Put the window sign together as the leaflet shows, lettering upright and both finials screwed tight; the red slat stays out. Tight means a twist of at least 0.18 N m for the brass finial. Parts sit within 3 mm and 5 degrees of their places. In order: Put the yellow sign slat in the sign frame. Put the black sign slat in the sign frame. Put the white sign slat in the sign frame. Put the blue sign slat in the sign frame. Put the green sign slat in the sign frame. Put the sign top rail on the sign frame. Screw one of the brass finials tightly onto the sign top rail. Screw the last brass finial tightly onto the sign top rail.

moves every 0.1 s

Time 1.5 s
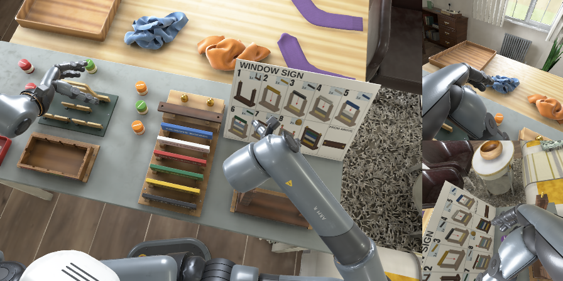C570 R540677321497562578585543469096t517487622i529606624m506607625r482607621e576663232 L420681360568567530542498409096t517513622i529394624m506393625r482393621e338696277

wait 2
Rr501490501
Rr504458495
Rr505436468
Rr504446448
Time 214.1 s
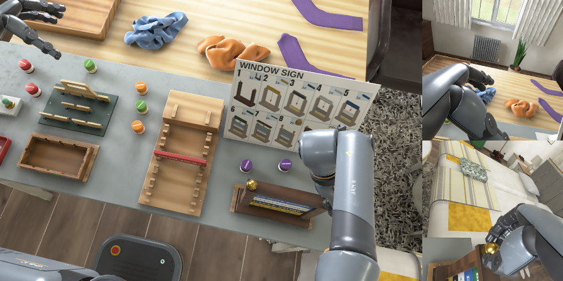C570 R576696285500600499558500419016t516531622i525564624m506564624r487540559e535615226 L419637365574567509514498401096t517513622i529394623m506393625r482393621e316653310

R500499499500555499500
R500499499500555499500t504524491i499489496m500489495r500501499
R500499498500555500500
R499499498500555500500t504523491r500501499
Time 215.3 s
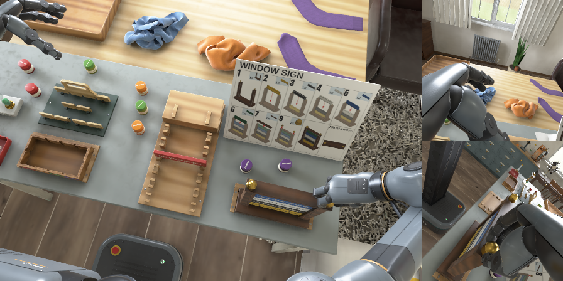C570 R576696284500600499403500526016t517531622i525564624m506564623r486543556e537626232 L419637365574567508513498401096t517513622i529394623m506393625r482393621e316653310

R498500500501555499500
R498500501501555499500
R498500501501551499500
R498500500501532499500
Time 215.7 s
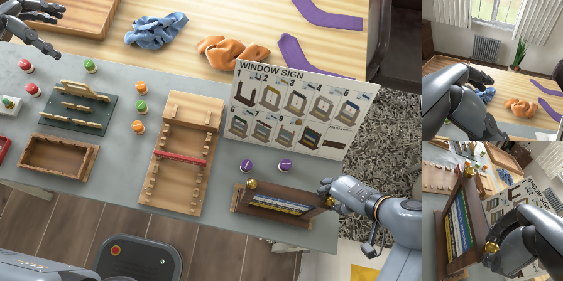C570 R575696285500600499448501585016t517531622i525564624m506564623r486543556e533614214 L419637365574567509513498401096t517513622i529394623m506393625r482393621e316653310

Rt503525490
Rt503522492i499490497m500489496
R499500501500500500500t502519493i499491497m500491496
Rt502516495i500493498m500492497
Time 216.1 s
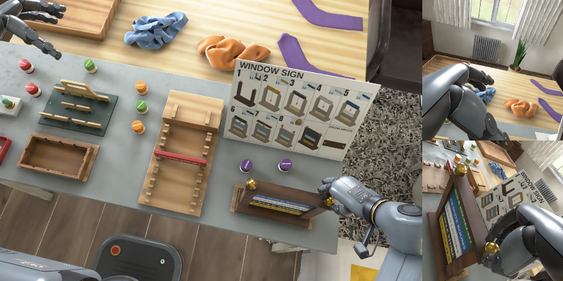C570 R575696285500600500452500587017t516531622i525564624m506564624r486543556e532612212 L419637365574567509513498401096t517513622i529394623m506393625r482393621e316653310

hold
hold
R499500501500497500500t501510497i500496499m500496498
R499500501500494500500t500501500i500499500m500499500
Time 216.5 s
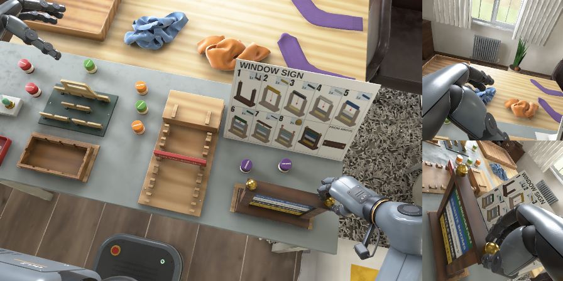C570 R575696285500600500449500586018t516530623i525564624m506564623r486543556e532612212 L419637365574567509513498401096t517513622i529394623m506393625r482393621e316653310

R499500501500489500500t500499500i500501500m500501500
R500500501500481500500t500499500i500502500m500502500
R500500500500467500500t500499500i500503500m500503500
R501500500500454500500t500499499i500503500m500503500e511525536
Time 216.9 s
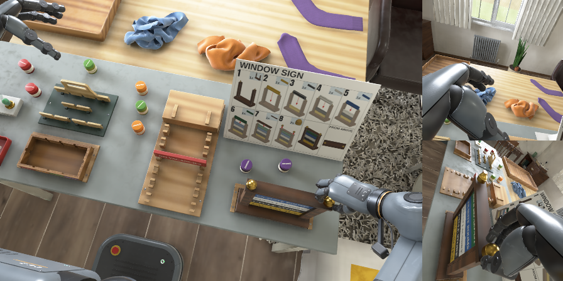C570 R575696285500600500427500568022t517527623i525566624m506566624r486543556e535617218 L418637365574567509513498401096t517513622i529394623m506393625r482393621e316653310

R501500501499448501500t500494500i500505501m500505501r500499503
R501499502499447501500r500499505
R500500500499447501500i500504501r500499505
R500499500499447500500i500502500m500502500r500499505
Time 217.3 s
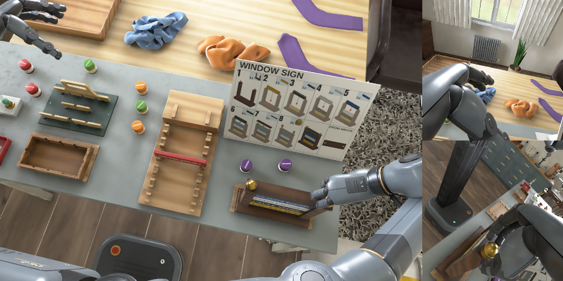C570 R576696285499600501400499497032t517522623i526571625m506571624r487542560e537628236 L419637365574567509514498401096t517513622i529394623m506393625r482393621e316653310

R500499500499448500500r500499505
R500499500499448500500r500499505
R501499500499447500500
R501499500499447500500e497481503
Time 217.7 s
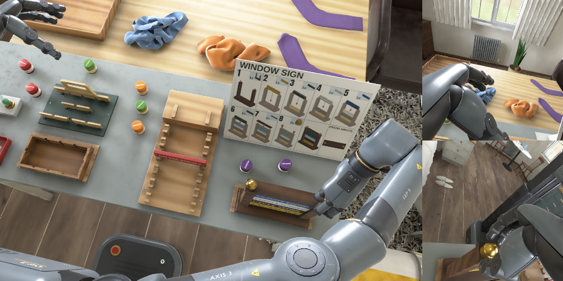C570 R575696285499600500430500428034t517521623i526572625m506572624r487541566e536627244 L419637365574567509514498401096t517513622i529394623m506393625r482393621e316653310

R501499500499447500500
R500498500499447500500
R500499500499447500500
R500499500500447500500
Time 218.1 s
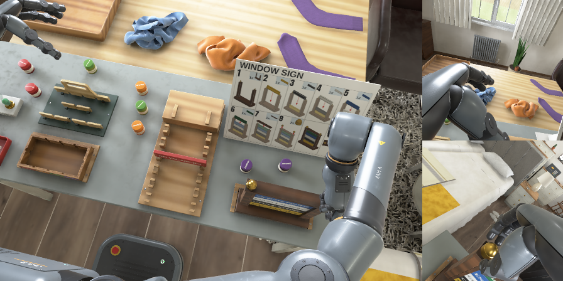C570 R576696285499600499511499401034t517521623i526572625m506572624r487541566e536619239 L419637365574567509513498401096t517513622i529394623m506393625r482393621e316653310

R500500500500447501500
R500500501500448500500
R499499501500448500500
R499499500500448501500
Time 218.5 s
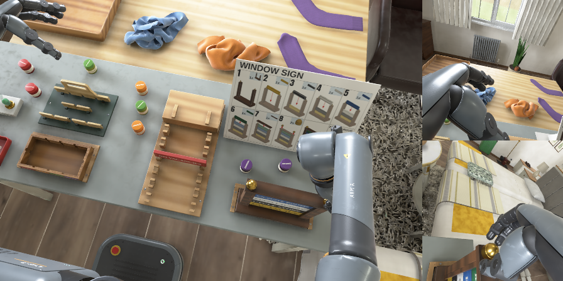C570 R576696286499600499578500438034t517521623i526572625m506572624r487541566e535614225 L419637365574567508513498401096t517513622i529394623m506393625r482393621e316653310

R499500499500448501500
R499500499500448500500
R499500499500449500500e486496457
R499500499500450501500
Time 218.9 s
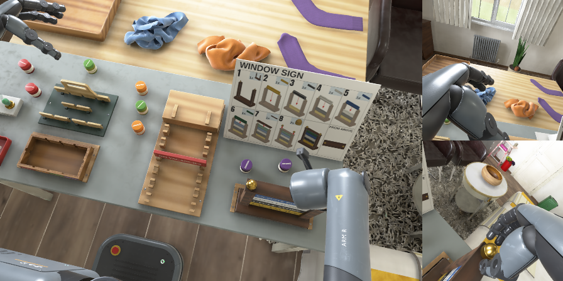C570 R575696285500600498599500511034t517521623i526572625m506572624r487541566e530611207 L419637365574567508513498401096t517513622i529394623m506393625r482393621e316653310

R499501499501454502500
R499501498501458502500
R501500499501467501500
R502499500501483500500
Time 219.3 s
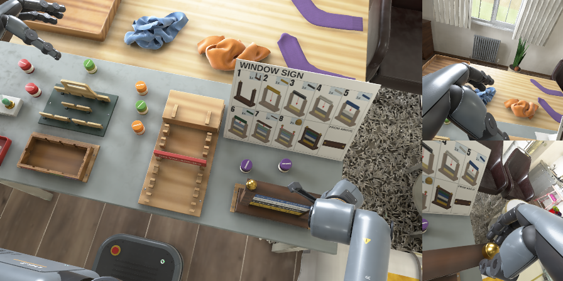C570 R575696285501600498579500562034t517521623i526572625m506572624r487541566e525610197 L419637365574567509513498401096t517513622i529394623m506393625r482393621e316653310

hold
R501500500
hold
Rt500504500i500495500m500496500
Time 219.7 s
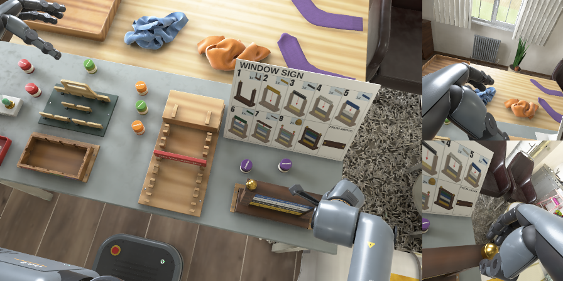C570 R575696285500600499578500562034t517521623i526572625m506572624r487541566e525610196 L419637365574567509513498401096t517513622i529394623m506393625r482393621e316653310

R500500499500503500500t500509500m500490500
R501500499500504500500t500510500i500495500m500495500
Rt500503500i500495500m500495500
R500500500500503500500i500498500m500499500
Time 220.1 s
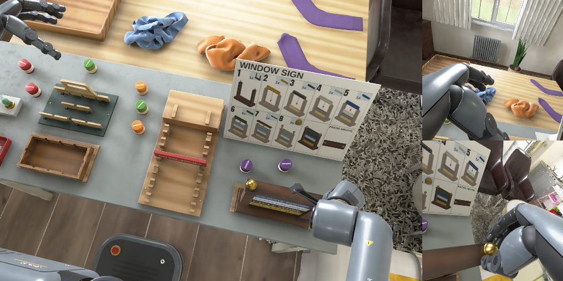C570 R575696285500600499581500559021t517527623i525565625m506565625r487541566e525610197 L419637365574567509513498401096t517513622i529394623m506393625r482393621e316653310

R500500500500506500500t501513496i499493498m500493497r500500498
R500500500500513500500t503525491i499488496m500488495r500500497
R500500501500524500500t504530488i499485495m500485494e505502508
R501499501500535499500i499486495m500486494r500500497
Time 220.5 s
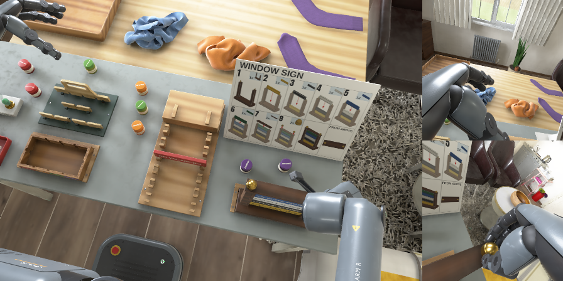C570 R575696285500600499593501536016t517530622i525564624m506563624r487541564e526610199 L419637365574567509513498401096t517513622i529394623m506393625r482393621e316653310

R501499501500545499500t504529489i499485495m500485494r500500497
R501499501500552499500
R502499501499555499500t504527489i499486495m500487494r500500497
R502500501499555499500t504524491i499488496m500488495
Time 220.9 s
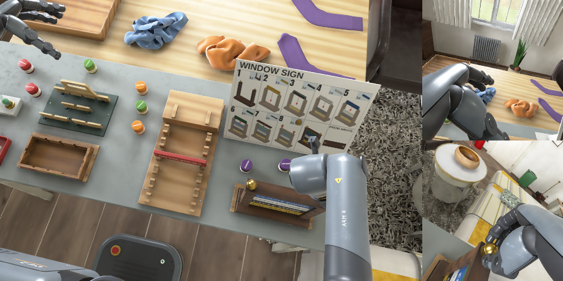C570 R575696285500600499592500462016t516530623i525563624m506562624r487541560e532611213 L419637365574567509514498401096t517513622i529394623m506393625r482393621e316653310

R501500500499555499500t503521493i499490497m500490496r500501497
R501499500500556499500t503520494i499491497m500491496
R501499499500556499500t503518494i499492497r500501498e504510542
R501500499500555500500t503517495m500492497r500501498
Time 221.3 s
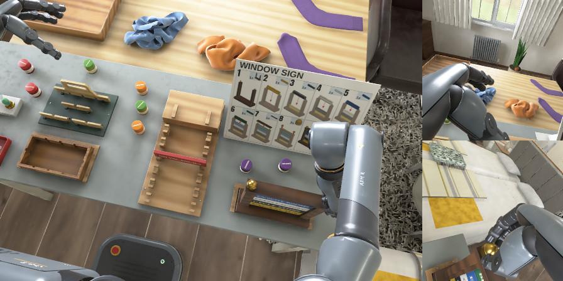C570 R576696285500600499535499406017t516530623i525563624m506563624r487542558e535616232 L419637365574567509514498401096t517513622i529394623m506393625r482393621e316653310

R501499499500555500500t503516495i499493498
R500499499500555500500t503518494i499492497m500491496r500501499
R500500499500555499500t503520494i499491498m500490496
R500500499500555499500t503521493i499490497m500489495
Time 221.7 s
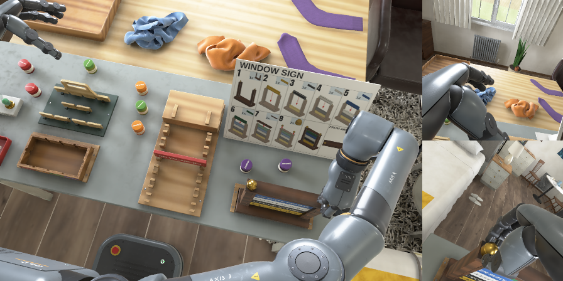C570 R576696285500600499465499406017t516530623i525564624m506563624r486543556e536623243 L419637365574567509514498401096t517513622i529394623m506393625r482393621e316653310

R499499498501555500500t503522492i499489496
R499500498501556500500t503521493i499489496
R499500499501556499500
R499500499501555499500e504499477
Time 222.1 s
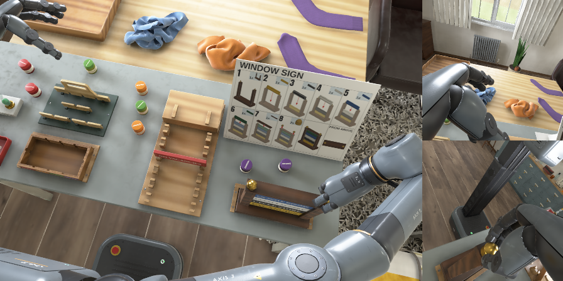C570 R576696285500600499404500471017t516530623i525563624m506562624r486543556e537629242 L419637365574567508513498401096t517513622i529394623m506393625r482393621e316653310

R499500499501555499500
R499500499501555500500
R499500500502555500500
R499500500502556499500
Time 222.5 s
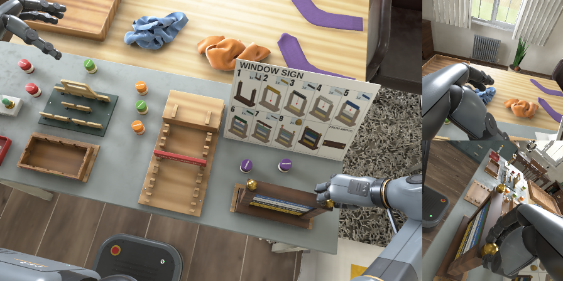C570 R576696285500600499413500550017t516530623i525563624m506562624r486543556e537623226 L419637365574567508513498401096t517513622i529394623m506393625r482393621e316653310

R499500500501556499500
R499500500501547499500
R499500500501526500500
R499500500501509500500
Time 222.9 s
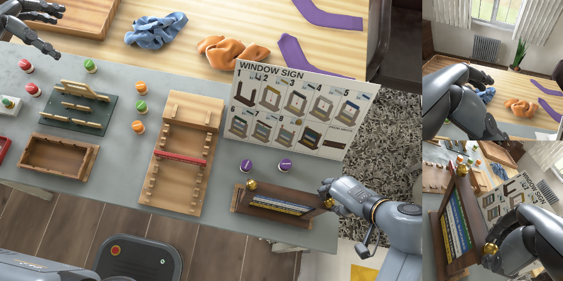C570 R575696285500600499451501587017t516529623i525563624m506562624r486543556e532612213 L419637365574567509513498401096t517513622i529394623m506393625r482393621e316653310

hold
hold
R500500501500497500500t502513497i500494499m500494498
R500500501500494500500t500502500i500499500m500499500
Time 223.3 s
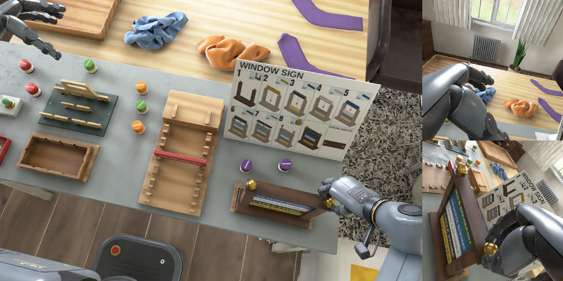C570 R575696285500600499450500587017t516529623i525563624m506562624r486543556e532612212 L419637365574567509513498401096t517513622i529394623m506393625r482393621e316653310

R500500501500489500500t500499500i500501500m500501500
R500500500500481500500t500499500i500502500m500502500
R500500500500467500500t500499500i500502500m500503500
R501500500500454501500t500499500i500503500m500503500
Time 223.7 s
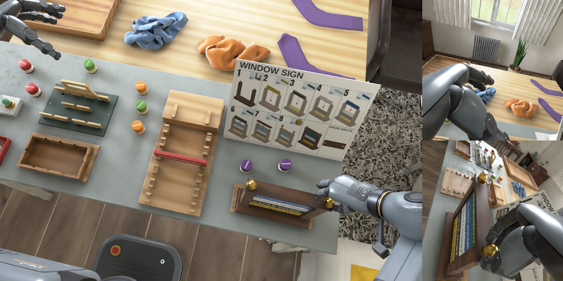C570 R575695284500600500427500568022t517526624i525565624m506565624r486543556e535617218 L419637365574567509513498401096t517513622i529394623m506393625r482393621e316653310

R501500501500448501500t500495500i501506500m500507500r500499503e509529543
R501500502499447501500t500495500r500498506
R501499502499447500500r500498507
R500499500499448500500i500502500r500498506
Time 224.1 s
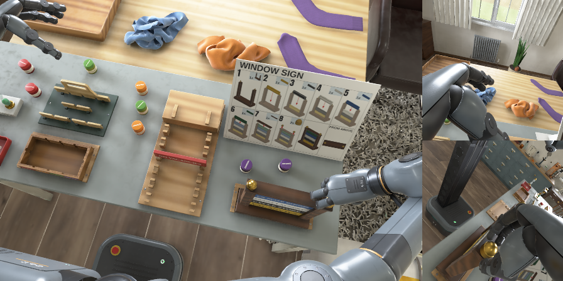C570 R576696285500600500401500488033t517522624i526571624m506571624r487541562e537628236 L419637365574567509514498401096t517513622i529394623m506393625r482393621e316653310

R500498500499448500500r500499505
R500499500499447500500
R500499500499447501500
R501499500499447501500e497482503
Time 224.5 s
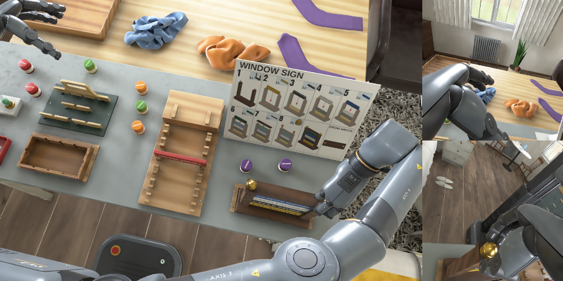C570 R576696285499600500437499422034t516521624i526572624m506572624r487540566e536627244 L419637365574567509514498401096t517513622i529394623m506393625r482393621e316653310

R501499501499447500500
R501499501500447500500
R500499500500447500500
R500499500500447500500
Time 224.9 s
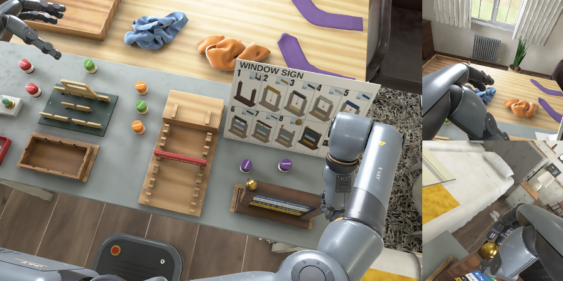C570 R576696285499600499511499401034t516521624i526572624m506572624r487540566e536619239 L419637365574567508513498401096t517513622i529394623m506393625r482393621e316653310

R500499500500447500500
R499500500500448501500
R499500500499448501500
R499499501500448500500
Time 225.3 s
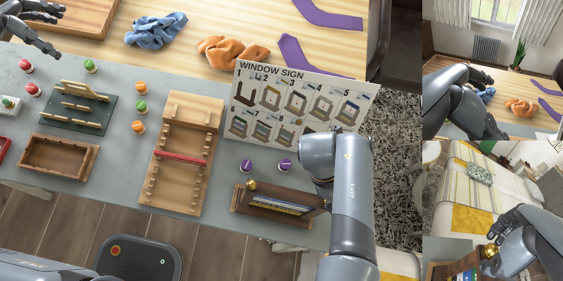C570 R576696285499600498578499438034t516521624i526572624m506572624r487540566e535614225 L419637365574567508513498401096t517513622i529394623m506393625r482393621e316653310

R499499500500448500500
R499500499500448501500
R499501499500448501500e485494456
R499500499501449501500
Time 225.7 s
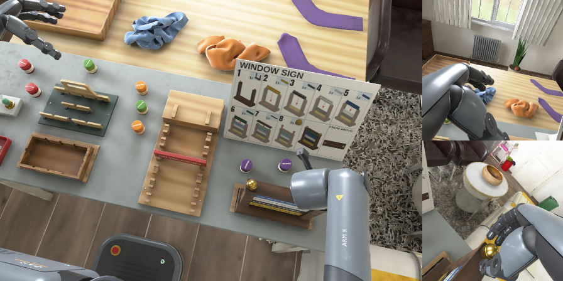C570 R575696285500600498599500511034t516521624i526572624m506572624r487540566e530610207 L419637365574567508513498401096t517513622i529394623m506393625r482393621e316653310

R499500499501454501500
R500501498500459501500e489500477
R501500499501468501500
R502499500502483501500
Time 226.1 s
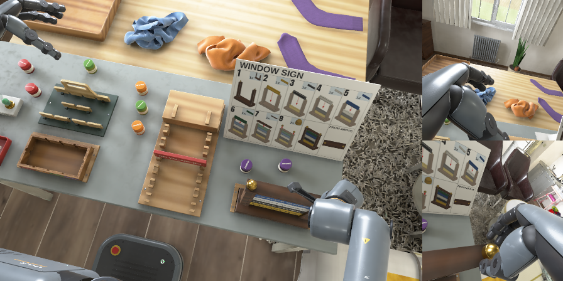C570 R575696285501600498581500559034t517521624i526572624m506572624r487540566e525610197 L419637365574567508513498401096t517513622i529394623m506393625r482393621e316653310

hold
hold
hold
R500500499500502500500t500505500i500496500m500496500
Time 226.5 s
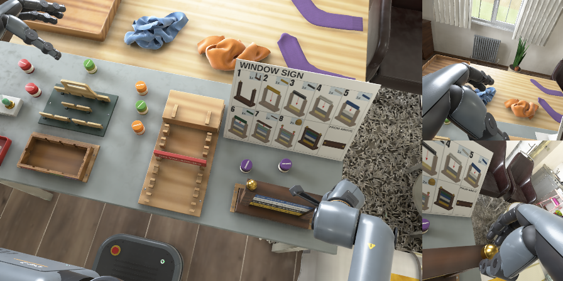C570 R575696285500600499578500562034t517521624i526572624m506572624r487540566e525610196 L419637365574567509513498401096t517513622i529394623m506393625r482393621e316653310

R500500499500504500500t500506500i499491500m500491500
Ri499493500m500496500
R500500500500502500500t500505500m500495500
R500500500500505500500t500504500i500497500m500497500
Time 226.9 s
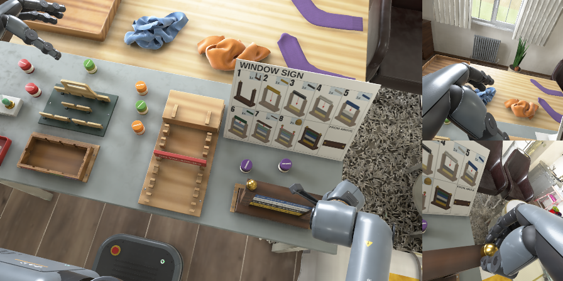C570 R575696285500600499581500559021t517527624i525564624m506565624r487540566e525610196 L419637365574567509513498401096t517513622i529394623m506393625r482393621e316653310

R500500500500511500500t501505499m500498500
R500501500500521500500t502515495i499493498m500494497r500501498
R500501500500531500500t503525491i499488496m500489495r500500497
R500500501499542500500
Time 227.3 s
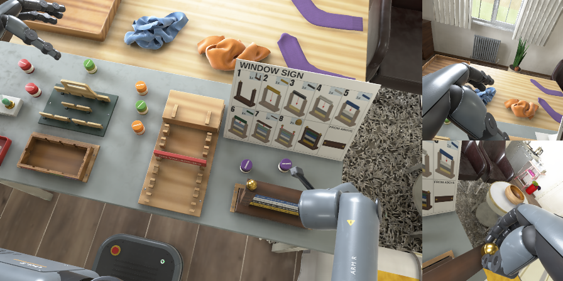C570 R575696285500600499597501526017t516530623i525563624m506563624r487540564e527609200 L419637365574567509514498401096t517513622i529394623m506393625r482393621e316653310

R501499501499551499500t503524491i499487495m500489495r500500497
R502500501499555499500r500500497
R501500500500555499500
R501499500500555499500t504523492i499489496m500490496r500500497
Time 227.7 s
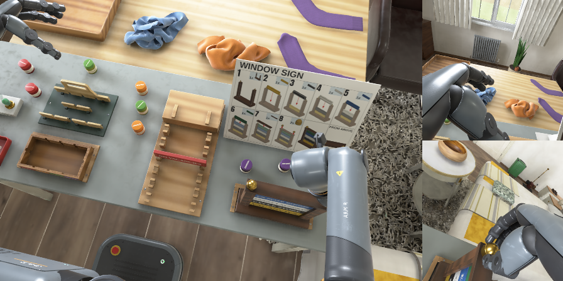C570 R575696285500600500586500449016t516530623i525563624m506563624r487540561e533612216 L419637365574567509514498401096t517513622i529394623m506393625r482393621e316653310

R501499500499556499500
R501499499499556499500t504521493r500501497e505511544
R500499499499555500500
R500499499500555500500t504520493i499490497m500491496r500501498
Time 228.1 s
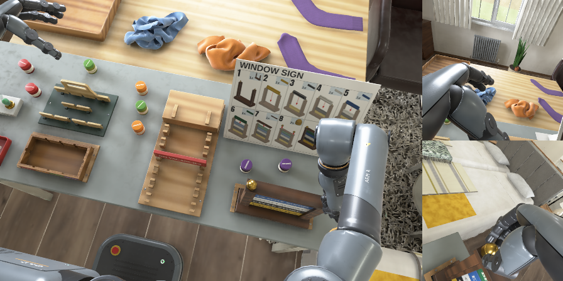C570 R576696285499600499521499402017t516530623i525563624m506563624r487541558e536617234 L419637365574567509514498401096t517513622i529394623m506393625r482393621e316653310

R500499499500555499500t504519494r500501499
R499499499500555499500r500501499
R499500499500555499500r500501499
R499500499500554500500
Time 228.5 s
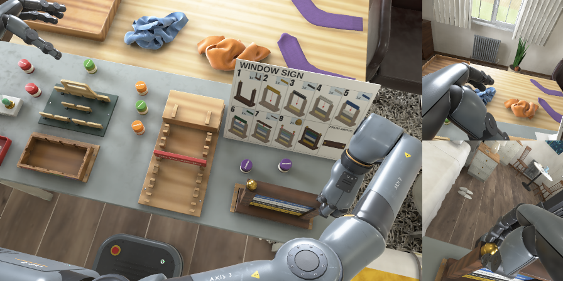C570 R576696285499600499442499418017t517530623i525563624m506563624r486542557e536624244 L419637365574567509513498401096t517513622i529394623m506393625r482393621e316653310

R499499499500554499500
R499500499501555499500
R499500499501555499500e503501478
R499500499501554499500t502520493i499488496
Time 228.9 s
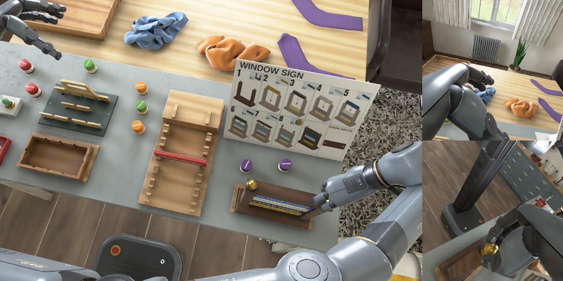C570 R576696284500600499403500476017t517530623i525563624m506563624r486543556e537629240 L419637365574567508513498401096t517513622i529394623m506393625r482393621e316653310

R498500499501554499500
R499500500501555499500
R499500500501555499500t503521492
R499500500501555499500
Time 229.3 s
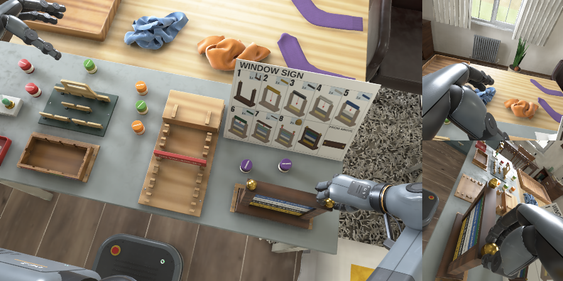C570 R575696284500600499422501562017t517530623i525563624m506563623r486543556e536621222 L419637365574567509513498401096t517513622i529394623m506393625r482393621e316653310

R499500500501551499500
R499500500501533499500t503522492i499488496m500490496
Rt503523492
Ri499487496
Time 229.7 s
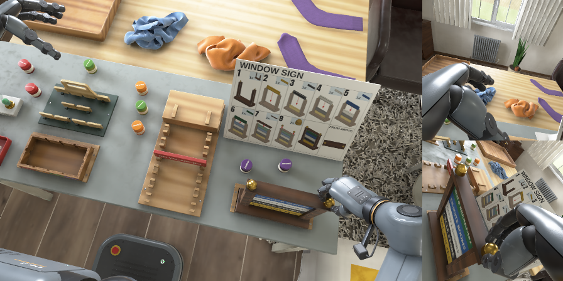C570 R575696284500600499452501587017t516530623i525563624m506563624r486543556e532612212 L419637365574567509513498401096t517513622i529394623m506393625r482393621e316653310

hold
Rt503517495i499490497m500492497
R499500500500498500500t501506499i500497499m500497499
R500500501500495500500t500499500i500501500m500501500
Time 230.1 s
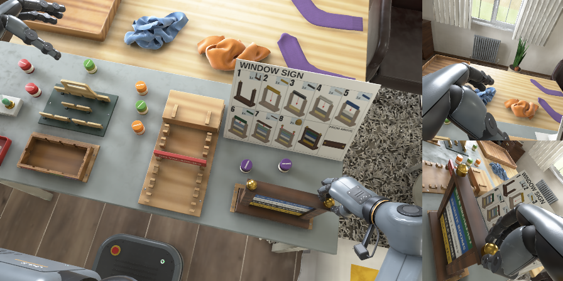C570 R575696284500600499450501586018t516529623i525563624m506563624r486543556e532612212 L419637365574567509513498401096t517513622i529394623m506393625r482393621e316653310

R500500500500488500500t500499500i500502500
R500500500500480500500t500499500i500502500m500502500
R500500500500467501500t500498500i500502500m500503500
R500500500500454501500t500495500i501506500m500506500r500499502
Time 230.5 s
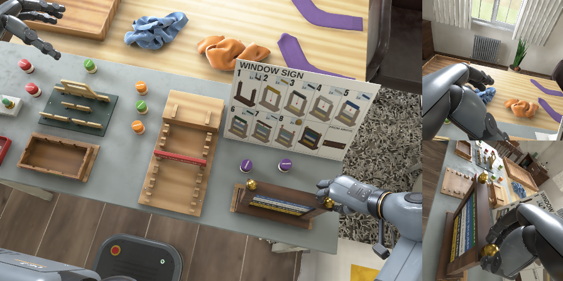C570 R575696284500600500421500561023t517526623i525566624m506566624r486543556e535617218 L419637365574567509513498401096t517513622i529394623m506393625r482393621e316653310

R501501501499448501500t500494500m500507500r500499505e508527543
R501500501499447501500m500505500r500497506
R500499502499447500500t500498500i500502500r500498506
R500500500499447500500i500501500r500499505
